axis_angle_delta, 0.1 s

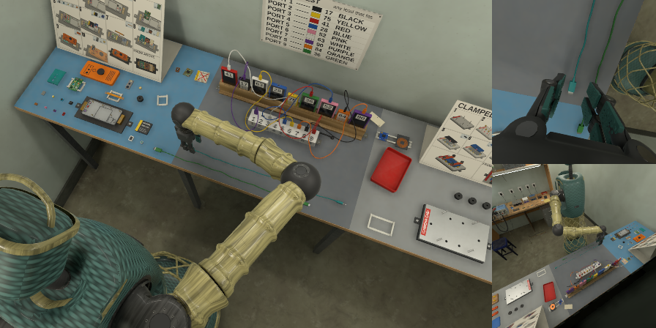R 632 137 877, 0 1 -100, -100 -10 0, 41. Base. Camera 183 -372 2242, 33 19 -93, 51 -86 0

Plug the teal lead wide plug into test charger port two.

position: 0.2 -0.3 -1.8; rotation: 0.01 0.01 1.00 2.0; gripper: 2.6
